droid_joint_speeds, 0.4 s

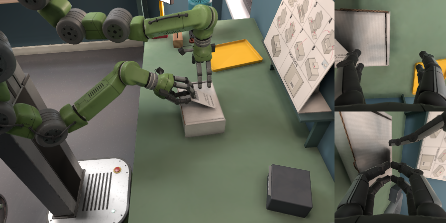R joints -30 -23 47 87 -8 -69 48, 584 -18 954, 85 5 -53, 53 3 85, 0, tips 18 -6 146, 18 7 146, -18 6 146, -18 -6 146. L joints -10 32 47 23 41 -129 -31, 640 121 943, -1 9 -100, -6 99 9, 126, tips 18 74 147, 18 -74 146, -18 -74 146, -18 74 147. Torso joints 720. Base. Camera 518 -753 1633, -3 70 -72, 100 -4 -8

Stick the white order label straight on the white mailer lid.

[0.06, 0.10, 0.11, -0.17, 0.37, -0.39, -0.01, 1.00, 0.000, 0.000, 0.000, 0.000, 0.000, 0.000, 0.000, 0.000, 0.000, 0.000, 0.000, 0.000, -0.20, 0.26, -0.32, -0.11, -0.14, 0.24, 0.07, 0.00, 0.000, 0.000, 0.000, 0.000, 0.000, 0.000, 0.000, 0.000, 0.000, 0.000, 0.000, 0.000, 0.000, 0.000, 0.000, 0.000]
